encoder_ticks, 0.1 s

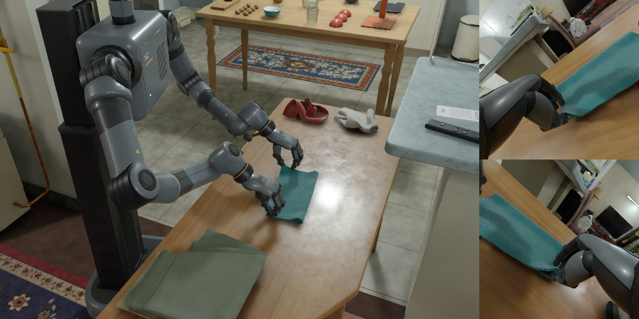R joints 27 52 -76 114 -10 -69 99, 491 -107 752, 16 -2 -99, 98 -12 16, 8, tips 17 35 124, 25 61 125, 6 59 125, -14 58 121. L joints 6 32 -45 107 -11 -55 53, 526 122 754, 18 -3 -98, -97 13 -18, 17, tips 17 -29 124, 25 -63 124, 6 -63 124, -14 -62 121. Torso joints 640. Base. Camera 586 -1157 1657, -15 81 -57, 99 17 -1
2360,2638,1181,3340,1937,1267,3175,8,17,35,124,25,61,125,6,59,125,-14,58,121,2112,2409,1533,3271,1925,1422,2656,17,17,-29,124,25,-63,124,6,-63,124,-14,-62,121,640,0,0,2048

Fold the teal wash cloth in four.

2366,2645,1195,3364,2010,1257,3138,13,17,31,124,25,63,124,6,63,125,-14,63,121,2134,2419,1531,3290,1997,1361,2630,23,17,-26,123,25,-68,125,6,-68,125,-14,-68,121,640,0,0,2048
